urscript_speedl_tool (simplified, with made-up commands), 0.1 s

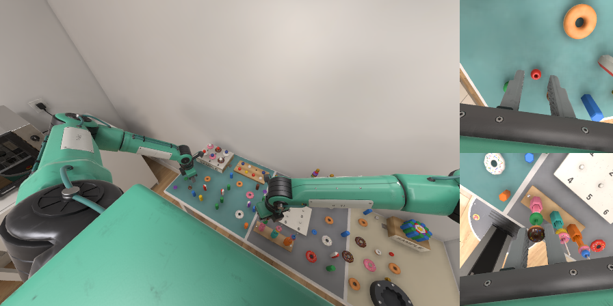R 149 619 214, 0 100 0, 95 0 31, 22. L -218 757 481, 1 100 1, 54 0 -84, 33. Base. Camera 790, 0 75 67, 100 0 0

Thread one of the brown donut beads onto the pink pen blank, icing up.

right: speedl(in_tool([-0.002, -0.001, 0.069, 0.00, 0.00, 0.00]), a=5)
right: rq_move(225)
left: speedl(in_tool([-0.009, -0.005, 0.039, 0.00, 0.00, 0.00]), a=5)
left: rq_move(179)
set_base([0.000, 0.000, 0.00])
